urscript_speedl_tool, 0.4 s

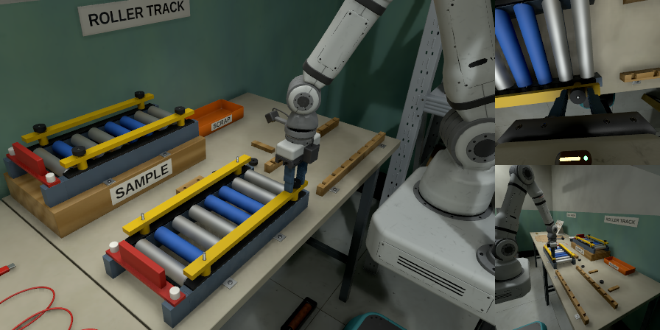R 126 520 768, 0 100 0, 66 0 75, 37. Base. Camera 622, 1 52 85, 100 -2 0

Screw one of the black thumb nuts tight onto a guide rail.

speedl(in_tool([0.000, 0.000, 0.000, 0.00, 0.00, 0.15]), a=5)
rq_move(210)
set_base([0.000, 0.000, 0.000])
